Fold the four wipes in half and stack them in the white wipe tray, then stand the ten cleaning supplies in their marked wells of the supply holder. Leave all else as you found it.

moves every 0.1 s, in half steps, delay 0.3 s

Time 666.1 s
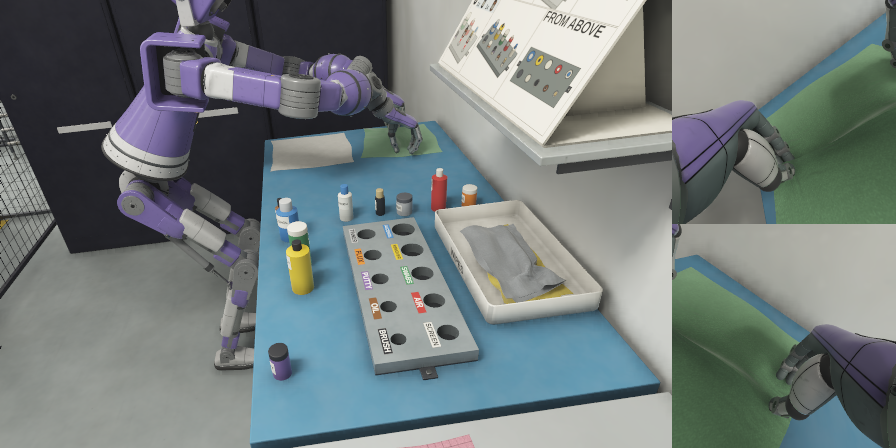C532 R540645591501600500600499507025t515526625i521565626m504567626r487564622e472581528 L536645638500600500400500493000t515462622i520448624m504448624r488449622e452604683

R503506499i500494500m500495500r500494499 Lm501505498
Ri500493500m500495500r500494499 Lt502481493
R498508499i500493499m500495500r500494500 Li499513495
Ri500492498m500495500r500495500
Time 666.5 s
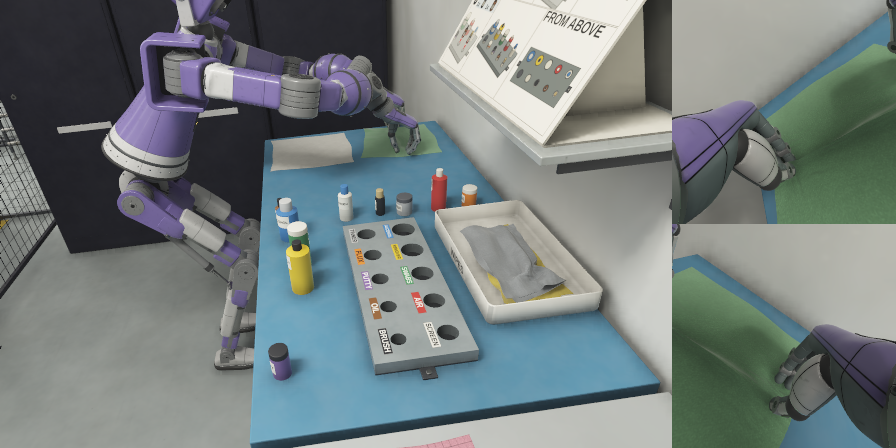C532 R540645591501600500600499507016t515527624i521558626m504559625r487555622e472581529 L536645638501600500400501493000t515462623i521449625m504450624r488452622e452604683

Ri500495499m500495500r500496500 L501508503t503480492m500505498
Ri500496499m500495500 Li500514494
Rm500495500 Lt503479492m500505498
Rt501508499i499493498m500499499
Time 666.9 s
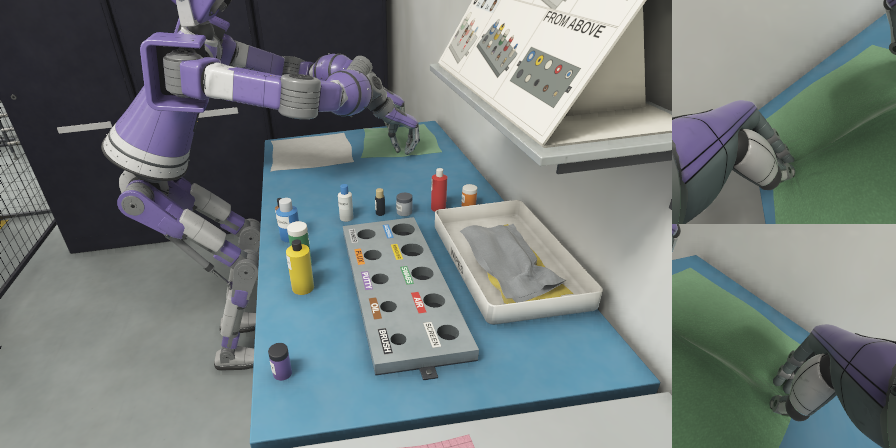C532 R540645591501600501600499507011t515528624i521555626m504552625r487549622e472581528 L536645638501600500400501493000t514462623i519450625m504450624r488453622e452604683

Rt502517496i499488495m500498497 L501506503
Rt503524492i498483493m500495496
Rt502520493i499485493 L499508504
Rt502514495i499488495
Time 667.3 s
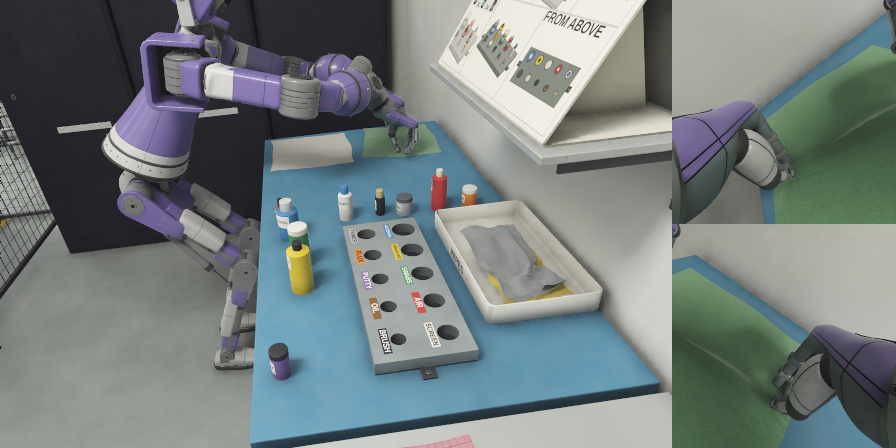C532 R540645591501600501600499507004t515531624i521553627m504548625r487547622e472581528 L536645638500600500400500494000t513462623i517449625m504451624r488453622e452604683

R499508502t500495503i501500500m500502502
R502500501500500500500t500498503i497500500m500501502 L502502501500500500500m501506497
Rt500501502i500499500m500500502
R502502497t500503501
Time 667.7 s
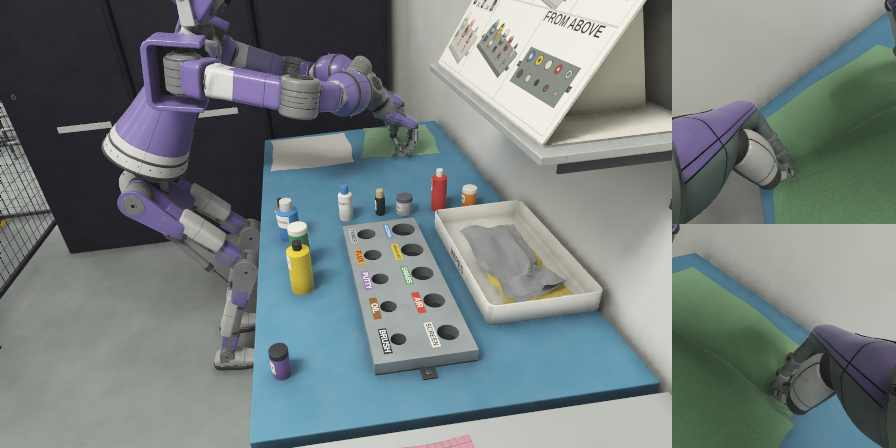C532 R540645591501600501600499507000t515541622i522547625m504546623r487547622e472581528 L536645638501600500400500493000t513462624i517449625m504451624r488453622e452604683

Rt499505500
Rt499506500
Ri499500500m500504500r500504500
R501504498t499499499i500509501m500510500r500511501
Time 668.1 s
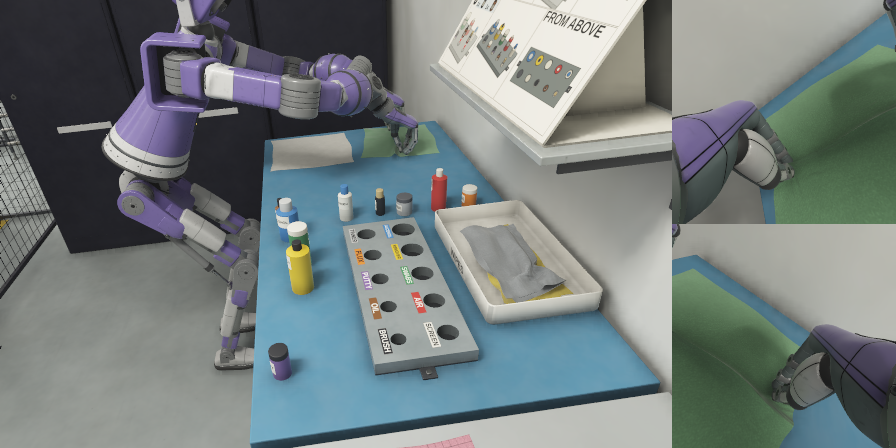C532 R540645591501600501600499507000t516538625i522549625m504547625r487547622e472581528 L536645638501600500400501494000t513462624i517449625m504451624r488453622e452604683

R501502498t499492498i500512501m500515500r500516501
R501498498t499483497i500515500m500519501r500516501
R500492500t499476497i499514498m500518500r501515500
R500486500t500481499i499522498m500517499r501516499
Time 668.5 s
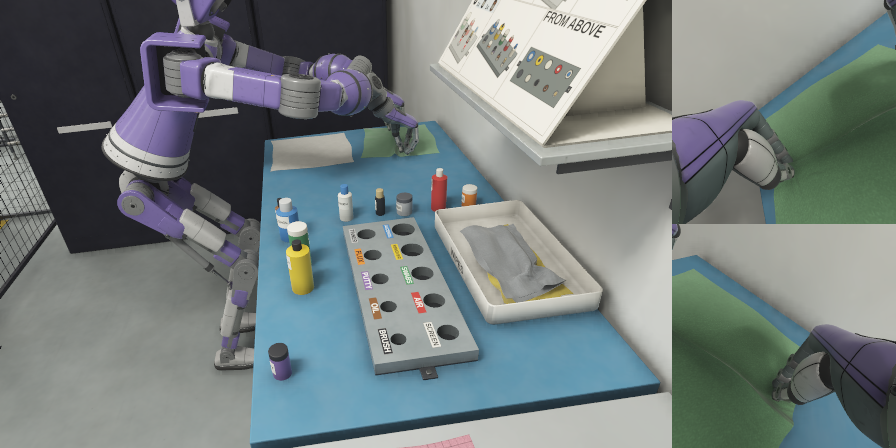C532 R540645591501600501600499507000t515539626i521551626m504550625r487551622e472581528 L536645638501600500400501493000t514462624i517449625m504451624r488453622e452604683

R499482502499502502500t500489501i500515499m500511499r500513499 L500502500
R497482501t500497502
R494484501500502500500
R491486499500504500500
